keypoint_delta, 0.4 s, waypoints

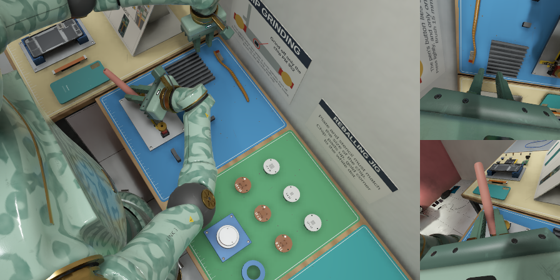R -180 905 493, -83 44 34, 38 -1 93, 19. L 8 888 643, -1 100 0, -87 -1 -50, 27. Base. Camera 990, 3 93 37, 100 -3 0

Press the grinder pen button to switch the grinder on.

R500500500507500517493500483 B500500500
